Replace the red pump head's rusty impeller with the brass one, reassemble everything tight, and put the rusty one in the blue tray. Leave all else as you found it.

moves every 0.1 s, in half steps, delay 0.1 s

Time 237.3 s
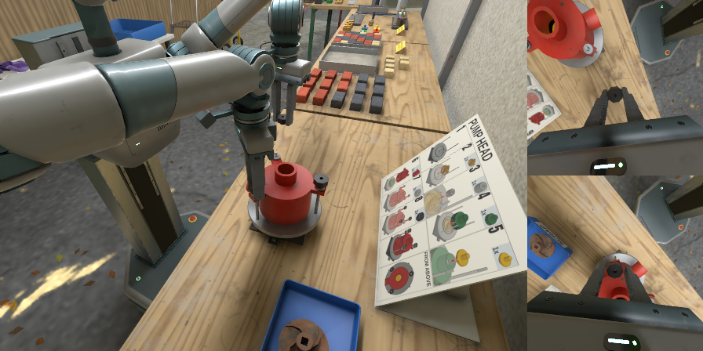C542 R492610355500600500460500592046e432533295 L510602417500600500419500559032e512516501

R498500501500348500500
R498500501500348500500
R498498501500348500500e513542491
R497498499500350500500
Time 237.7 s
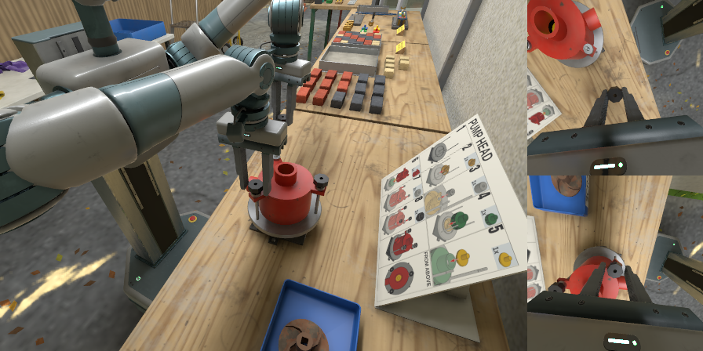C542 R492610355501600500404501527046e434541293 L510602417500600500419500559032e512516501

R497498499500352500500
R497500499500354500500e511534495
R498500501498354501500
R498498501498354501500
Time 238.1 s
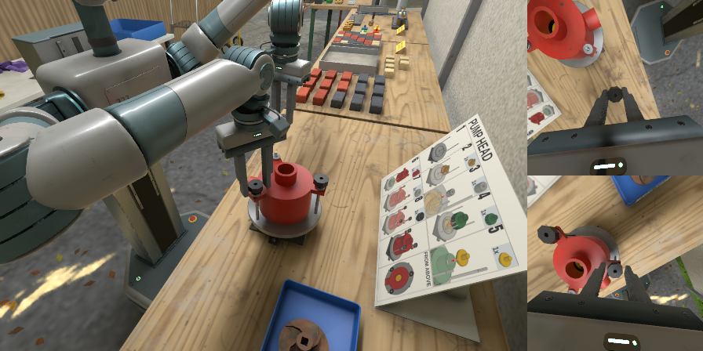C542 R492610355500600500417501444046e436547291 L510602417500600500419500559032e512516501

R497500502500356500500
R497498499500374500500e508528497
R497500499500416500500
R497498499500458500460
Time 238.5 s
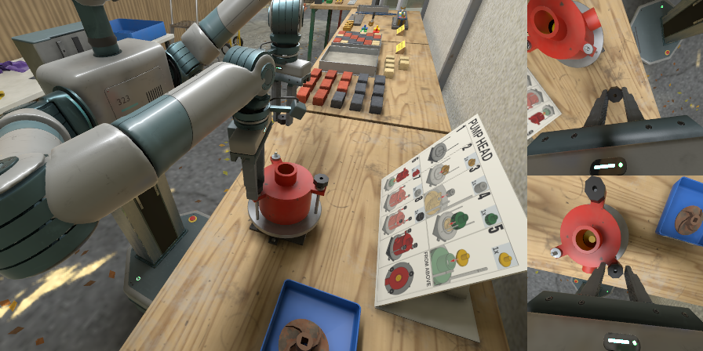C542 R492610355500600500482500402046e437553291 L510603417500600500419500559032e512516501

R497498502500488500460
R498498501500498500466
hold
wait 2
R498498501500548500500
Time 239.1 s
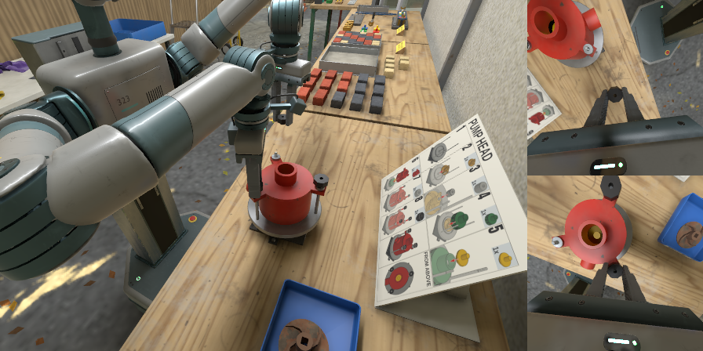C542 R492610355500600500493500400033e437553291 L510602417500600500419500559032e512517501

R498498501500594500500
R498498501500630500500e493470504
R498498501500640500500
R498498501500644500500
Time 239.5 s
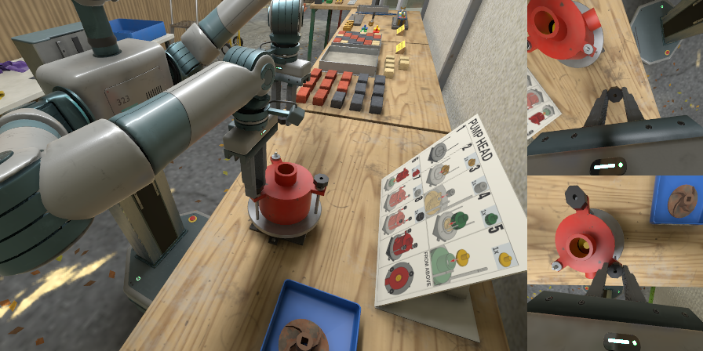C542 R492610355500600500444500417033e437551291 L510602417500600500419500559032e512517501

R498498501500646500500
R498498501500646500500e494468509
R498498501500646500500
R498498501500646500500
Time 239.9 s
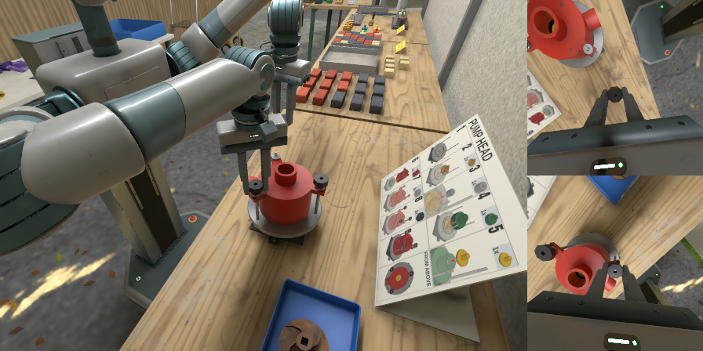C542 R492610355500600500401500487033e435546292 L510603417500600500419500559032e512516501

R498498501500648500500e493464512
R497498502500650500500
R497498502500652500500
R497498502500652500500e490458514
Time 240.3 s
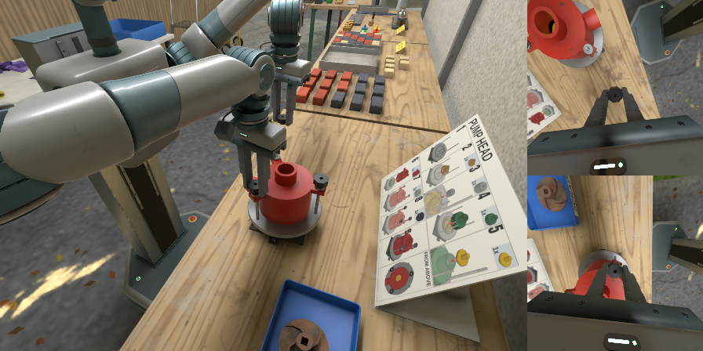C542 R492610355500600500426500567033e434539294 L510602417500600500419500559032e512517501

R497498502500652500500
R497498502500652500500
R497498502500652500500e491458520
R497498502500652500500
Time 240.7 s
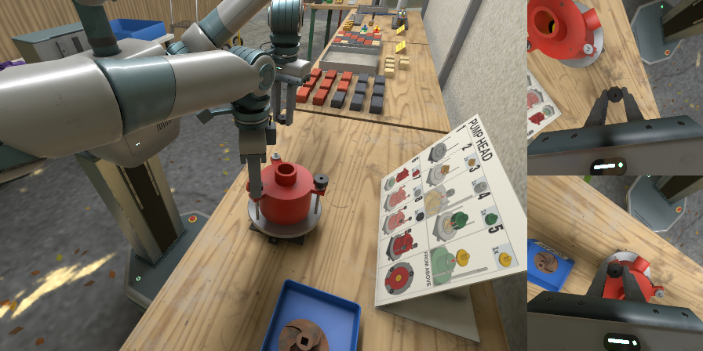C542 R492610355500600500506500600033e432532296 L510602417500600500419500559032e512516501

R497498502500652500500
R497498502500652500500e491452527
R497498502500654500500
R497498502500654500500
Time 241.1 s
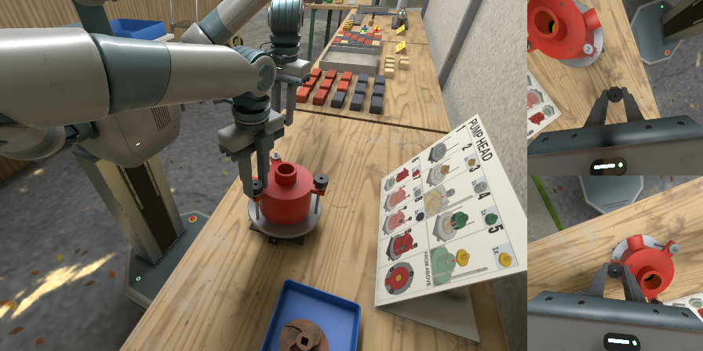C542 R492610355500600500581500558033e430524300 L510602417500600500419500559032e512516501

R497498502500652500500e492446539
R497498502500620500500
R497498502500572500513
R497498502500506500500
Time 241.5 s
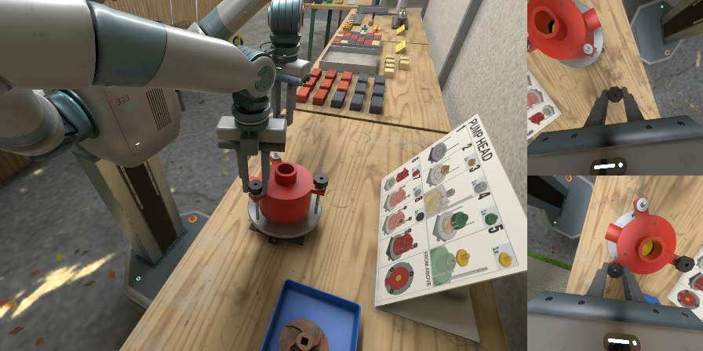C542 R492610355500600500598500482033e428515306 L510602417500600500419500559032e512516501

R497498502500448500500
R497498499500400500500
R498498497500372500500
R499500498500356500500e512554466
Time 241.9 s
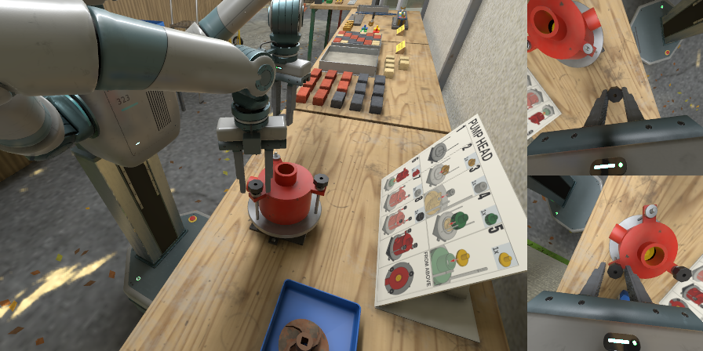C542 R492610356500600500599500512046e429517305 L510602418500600500419500559032e512516501

R499498498500350500500
R498498501500348500500
R497498502500348500500
R497500499502348499500e513550475
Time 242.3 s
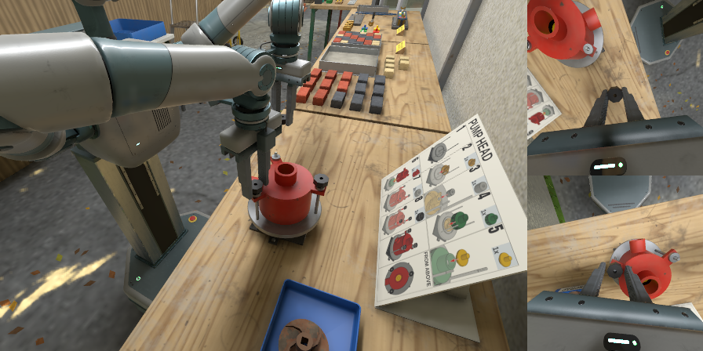C542 R492610355500600500555500584046e430525299 L510602417500600500419500559032e512517501

R497500499502348499500
R497498499500348500500
R498498501500348500500
R498498501500348500500e513544487
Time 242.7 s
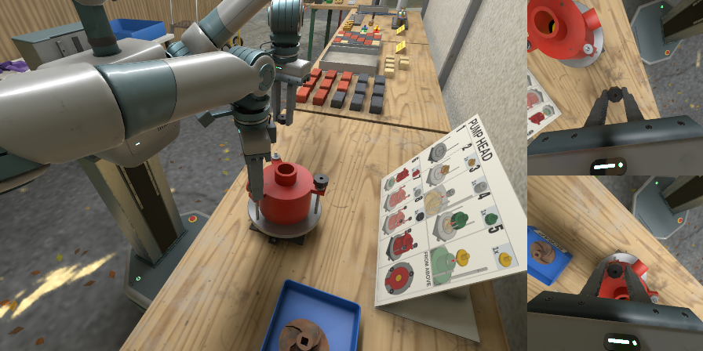C542 R492610355500600500469500595046e432533295 L510602417500600500419500559032e512516501

R498500501500348500500
R497498499500348500500
R498498501500348500500e510538489
R497500499500350500500
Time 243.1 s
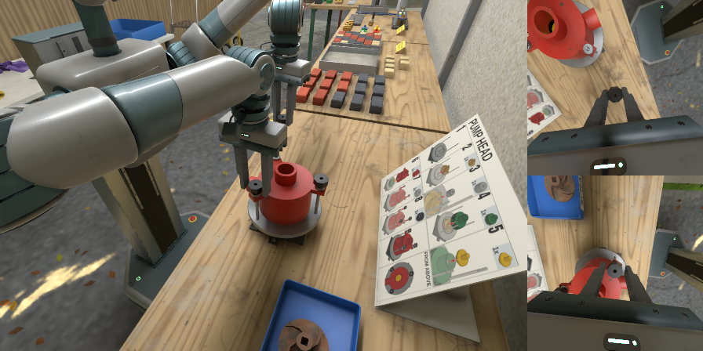C542 R492610355500600500407500536046e434541293 L510602417500600500419500559032e512516501

R498500501500352500500
R498500501500354500500
R498498501500354500500e511534495
R497498499500356500500
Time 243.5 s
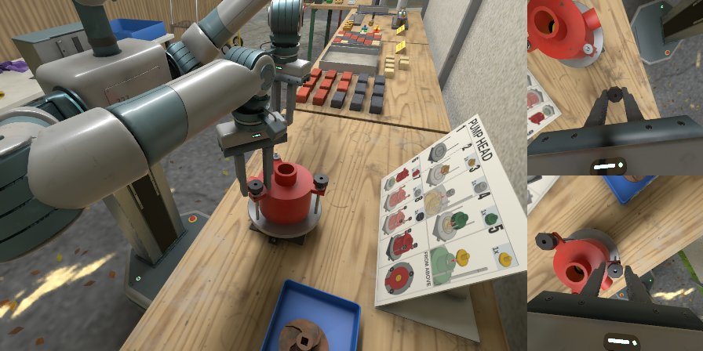C542 R492610355500600500412500452046e436547292 L510602417500600500419500559032e512516501

R497498499500356500500
R496498500500372500500
R497498502500416500500
R498498501500460500460
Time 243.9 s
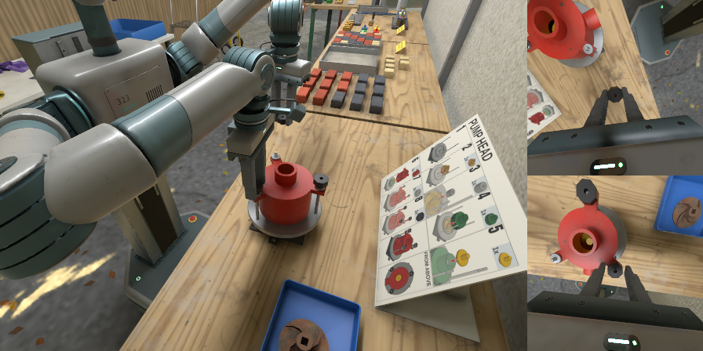C542 R492610355500600500473500404046e437553291 L510602417500600500419500559032e512516501

R498498501500488500460
R498498501499498498460
hold
R498498501500500500500
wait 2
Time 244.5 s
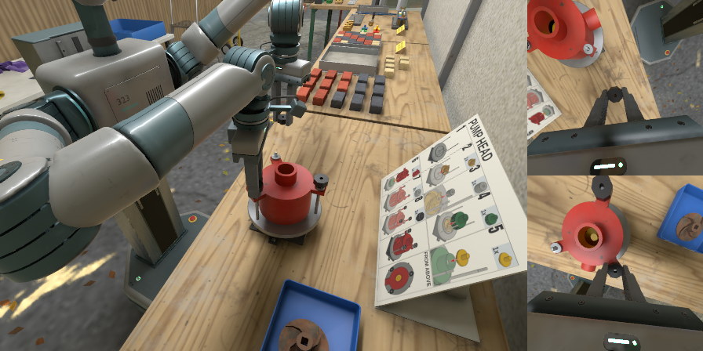C542 R492610355500600500483500401032e438554291 L510602417500600500419500559032e512516501

hold
R498498501500546500500e497486502
R498498501500594500500
R498500501500630500500
R498500501500642500500e493472504
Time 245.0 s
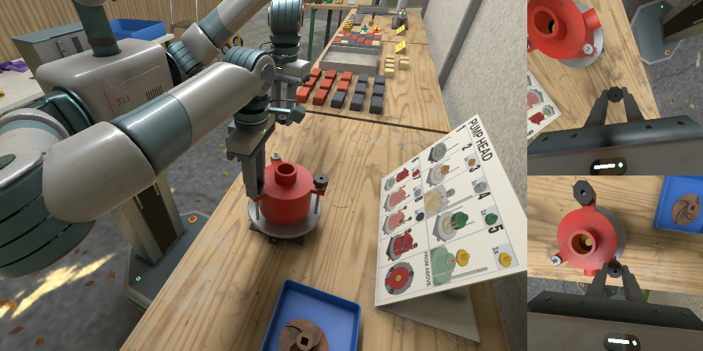C542 R492610355500600500453500412032e437552291 L510602417500600500419500559032e512516501

R498500501500644500500
R498498501500644500500e493466507
R498498501500646500500
R497498499500648500500
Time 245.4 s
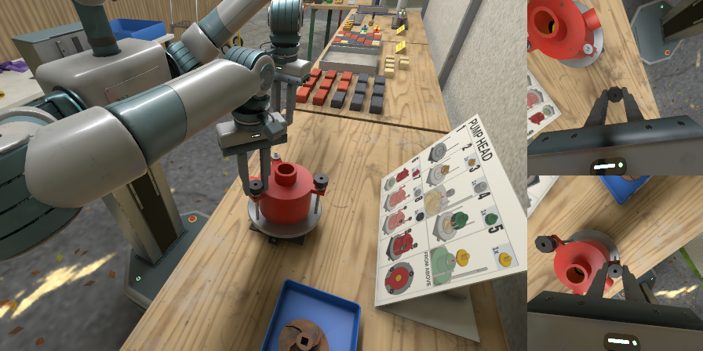C542 R492610355500600500403500476032e436547292 L510602417500600500419500559032e512516501

R497498499500650500500e493464512
R497498499500652500500
R497498499500652500500e493458514
R496498500500652500500
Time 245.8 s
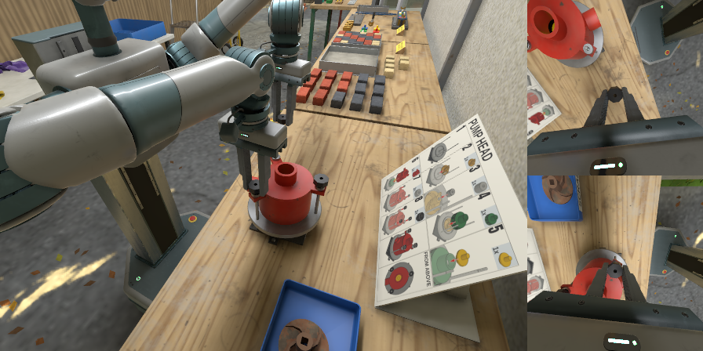C542 R492610355500600500419500559032e434540293 L510603417500600500419500559032e512516501

R496498500500652500500
R496498500500652500500e492460517
R496498500500652500500
R496498500500652500500e491454523
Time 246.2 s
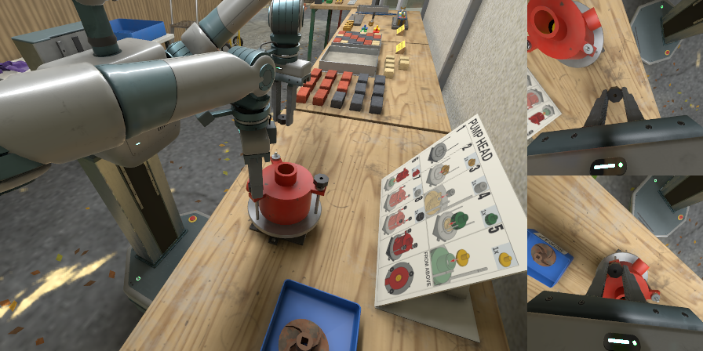C542 R492610355500600500495500600032e432533295 L510603417500600500419500559032e512516501

R497498502500652500500
R497498502500652500500
R497498502502652499500e492452529
R497498502502652499500
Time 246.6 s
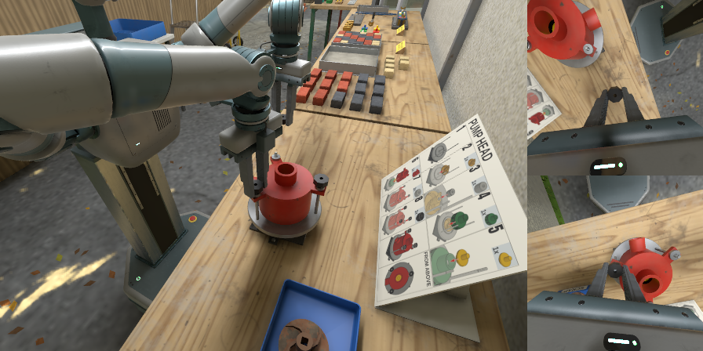C542 R492611355500600500574500567032e430526299 L510602417500600500419500559032e512516501

R497498502502652499500
R497498502502650499500
R497498502500616500500e493460533
R497498502500570500500
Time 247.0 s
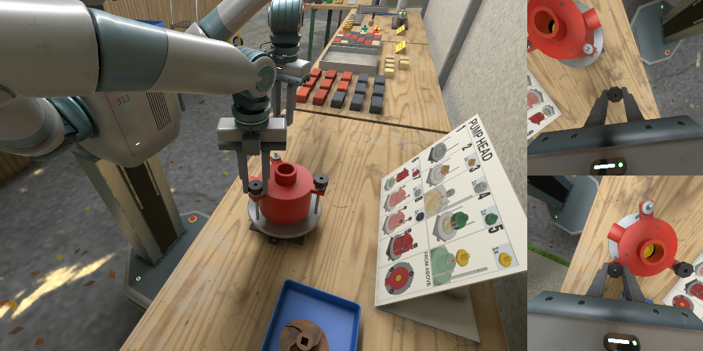C542 R492611355500600500599500487033e429517305 L510603417500600500419500559032e512516501

hold
hold
hold
hold
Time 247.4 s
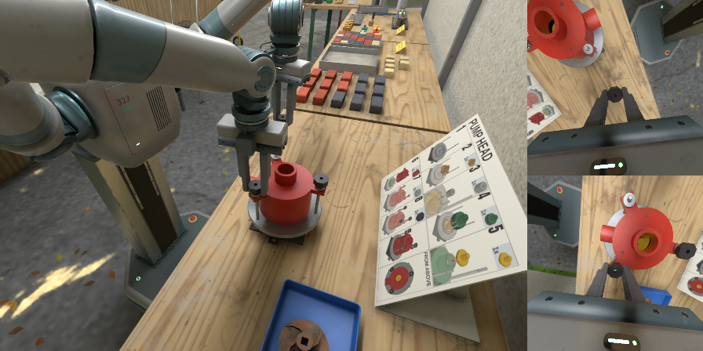C542 R492611355500600500595500469033e428513307 L510602417500600500419500559032e512517501

R497498502500506500516
hold
hold
hold
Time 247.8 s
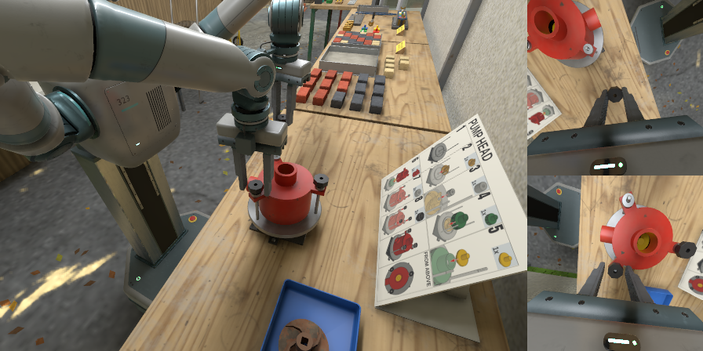C542 R492611356500600500594500467049e428513308 L510602417500600500419500559032e512516501

R499496498 L498498497
R499488498 L495498489
R497476499 L493500474
R497462499 L488502453
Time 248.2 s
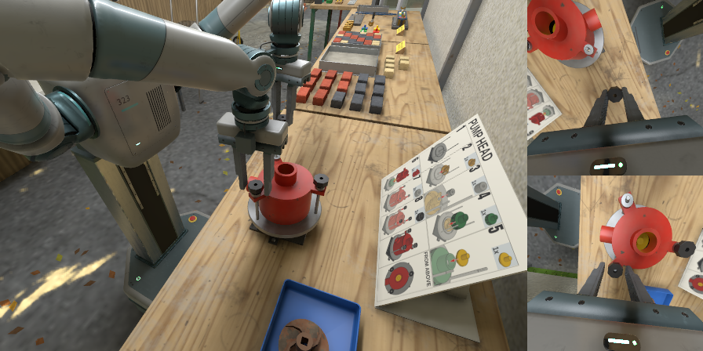C542 R492610355500600500594500466049e428513308 L510602417500600500419500559032e512516500

R491454494500498500526 L483504430
R479458478 L477506405
R461468458500500500532 L474506393
R441474435 L475506395e499492388
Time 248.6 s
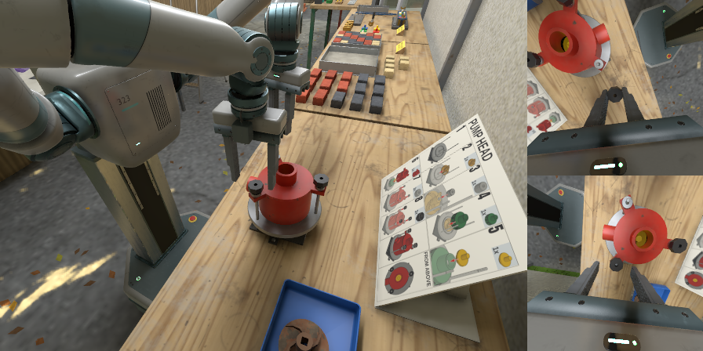C542 R490603354500600500594500467089e424511307 L508603405500600500419500559032e513515489

R427474416500500500527 L478506412
R419472407 L483502437
R418474410500500500500 L488502460
R428478422 L494500480
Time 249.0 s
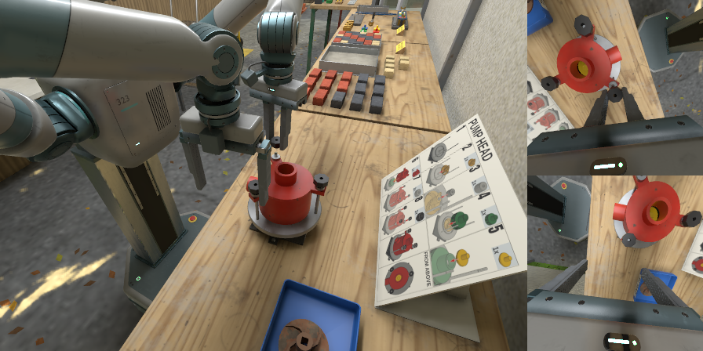C542 R479599339500600500594500467128e410511298 L505604390500600500419500559032e513514472

R443482437
R460488457
R473492472
hold
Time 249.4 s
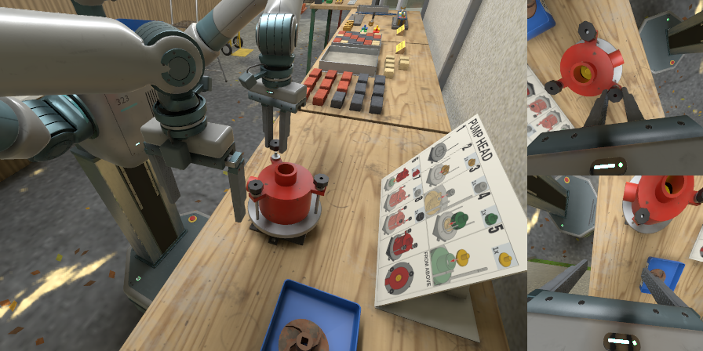C542 R470596329500600501594500466128e396514290 L504605388500600500419500559032e513514470

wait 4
R498498501
R499498503 L498498504
L499498506
hold
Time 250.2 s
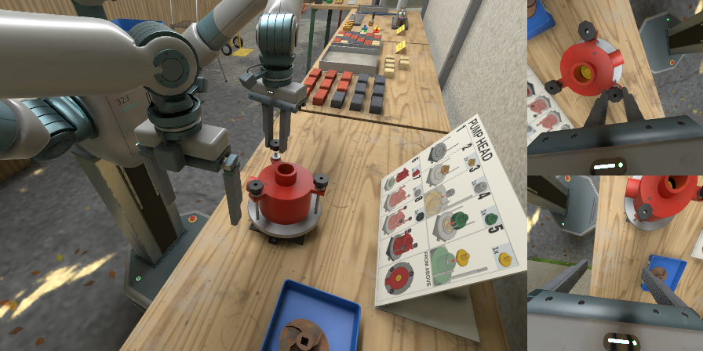C542 R468596327500600500594500466128e394514289 L504605388500600500419500559032e513514470

hold
hold
hold
L498502501
L498506501
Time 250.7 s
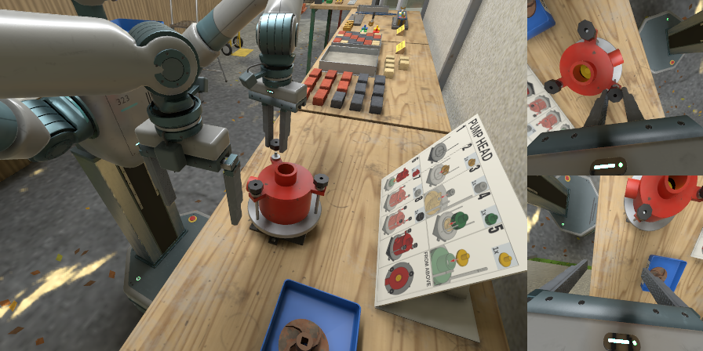C542 R469596328500600500594500466128e394514289 L505605388500600500419500559032e513514470

L498512501
L498514501
L498514501
L499512503
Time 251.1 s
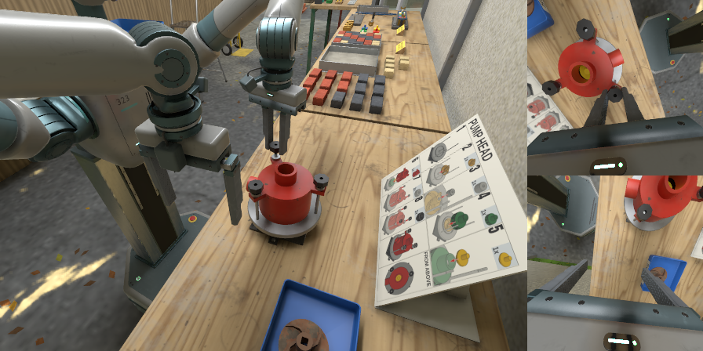C542 R469596328500600500594500466128e394514289 L504607388500600500419500559032e513515470

L499508503
hold
hold
hold
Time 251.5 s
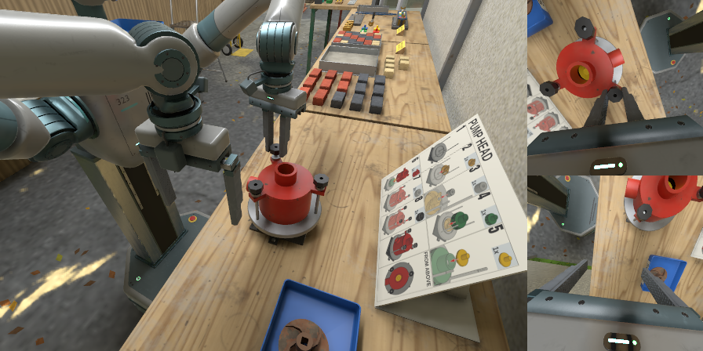C542 R469596328500600500594500466128e394514289 L505608388500600500419500559032e514515469

L497502502
L497506502
L499510503
L499510503500508500500
L498506501500548500500
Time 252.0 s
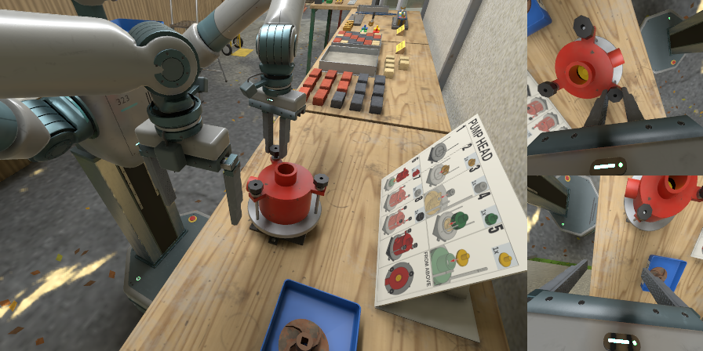C542 R469596328500600500594500466128e394514289 L504610388500600500419500559032e514516469

L498504501500596500500e525538503
R499498503 L498504501500632500500
L498504501500648500500
L497502502500652500500e535558503
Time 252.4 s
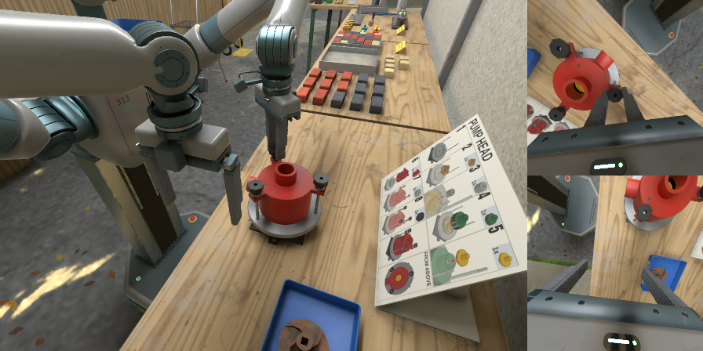C542 R469596328500600500594500466128e394514289 L505610388500600500461500592032e517520470

L498502504500654500500
L498502504500654500500e528552499
L498502504500654500500
L498502504500654500500e522550498
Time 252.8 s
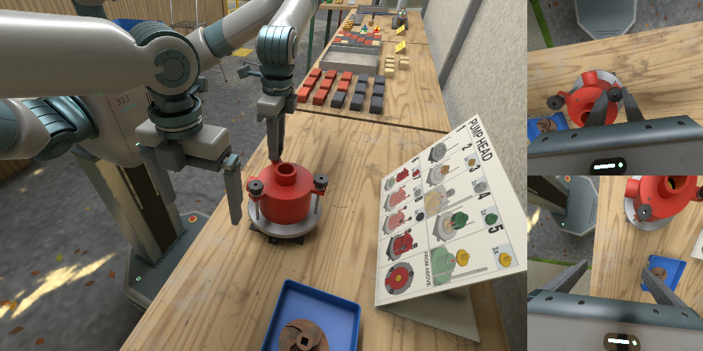C542 R469596328500600500594500466128e394514289 L505610388500600500546500589032e522529470

L498502504500654500500
L498502504500654500500e521548499
L498502504500654500500
L498502504500654500500
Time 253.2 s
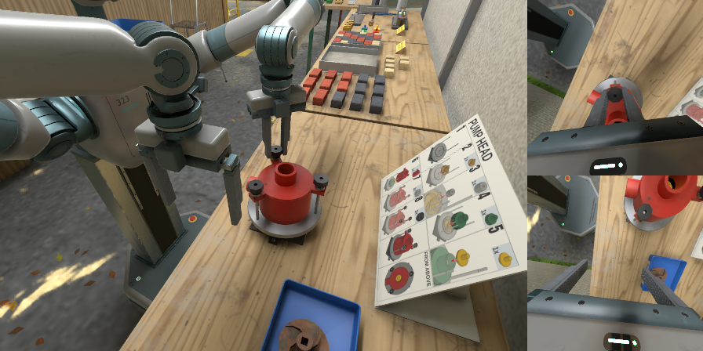C542 R468596328500600500594500466128e394514289 L504610388500600500598500520032e526537470

L499502506500654500500e516544495
L499502506500652500500
L500502504500648500500
L500502504500646500500e512540492
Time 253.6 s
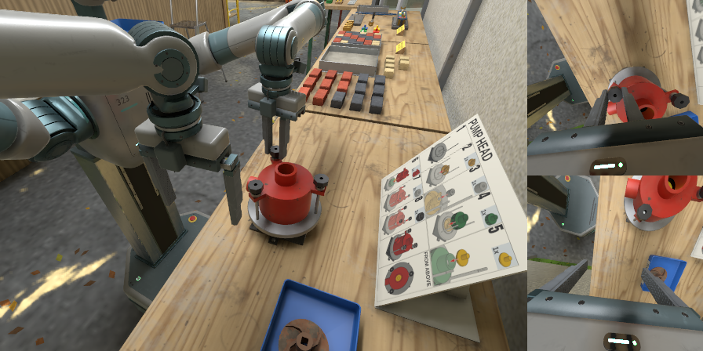C542 R468596328500600500594500466128e394514289 L504610388500600500577500437032e528544470

L500502504500646500500
L500502504500646500500
L500502504500648500500e509538492
L500502504500648500500
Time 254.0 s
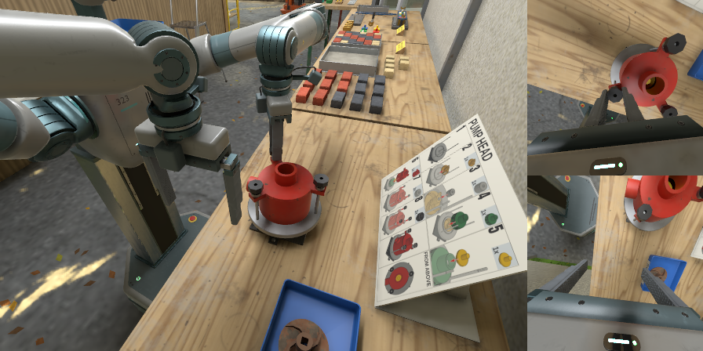C542 R468596328500600500594500466128e394514289 L504610388500600500504500400032e530550469

L499502503500646500500
L501502502500616500500e506528494
L501502502500570500513
L501502502500508500500
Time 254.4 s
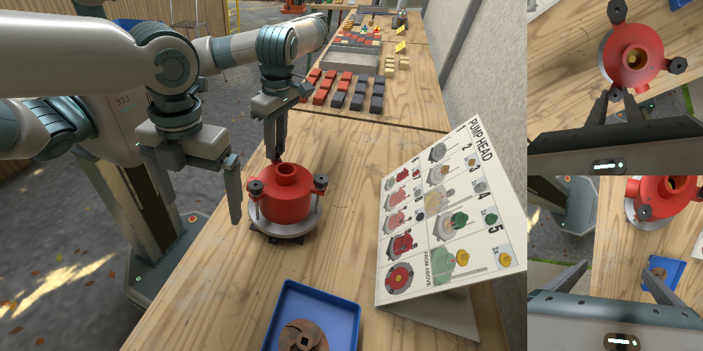C542 R469596328500600500594500466128e394514289 L504610388500600500433500425032e531555468

L499502503500450500500
L499498503500406500500
L497496502500378500500e494472506
L498496501500364500500
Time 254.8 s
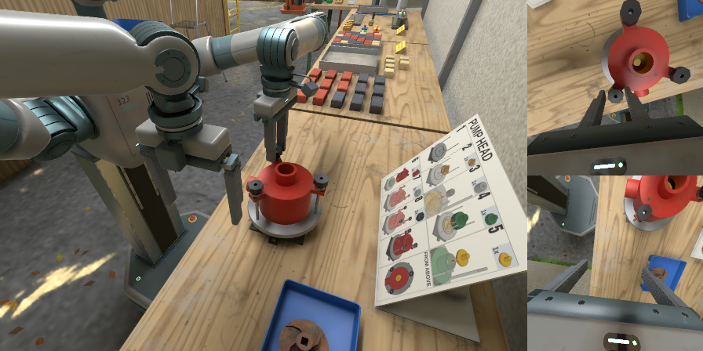C542 R469596328500600500594500466128e394514289 L505611388500600500457500410045e531555468

L498496501500356500500
L498498501500354500500e492468505
L499498503500354500500
L499498503500354500500
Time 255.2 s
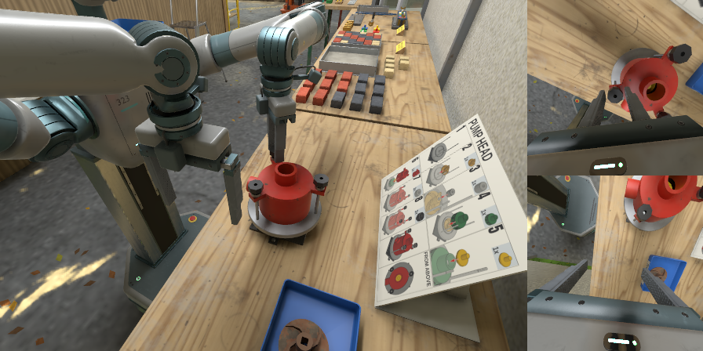C542 R469596328500600500594500466128e394514289 L504610388500600500538500407045e530549469

L497498502500352500500e489466502
L497498502500350500500
L498496501500350500500e486460500
L499498503500348500500
